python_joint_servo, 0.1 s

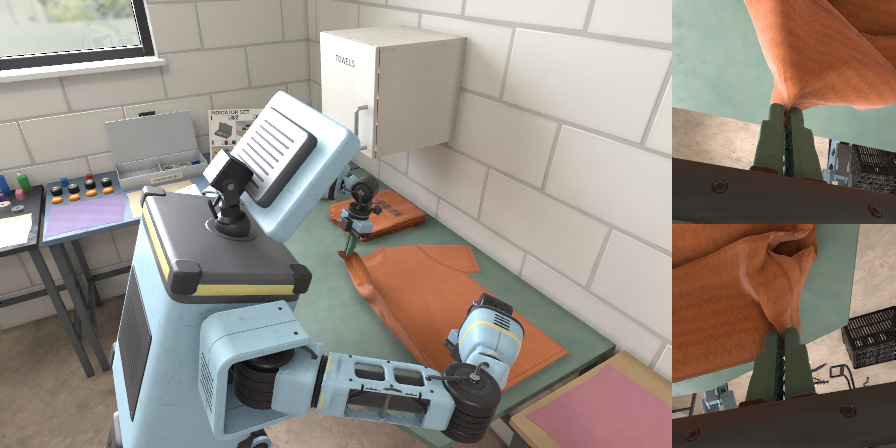R joints 101 38 -91 77 -82 100 40, 491 -263 76, -42 -1 -91, 0 -100 1, 4. L joints 123 38 -106 91 -70 90 50, 486 221 172, -26 1 -96, -1 -100 -1, 4. Torso joints 442. Base. Camera -73 -733 950, 41 75 -52, 88 -48 -1
right.servo_j([1.761, 0.658, -1.587, 1.343, -1.425, 1.741, 0.701])
right.gripper.move(0.004)
left.servo_j([2.146, 0.672, -1.854, 1.595, -1.227, 1.576, 0.869])
left.gripper.move(0.004)
torso.move(0.442)
base.move(0.000, 0.000, 0.000)

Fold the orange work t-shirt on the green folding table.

right.servo_j([1.746, 0.651, -1.591, 1.328, -1.420, 1.744, 0.694])
right.gripper.move(0.001)
left.servo_j([2.116, 0.670, -1.861, 1.590, -1.212, 1.581, 0.864])
left.gripper.move(0.001)
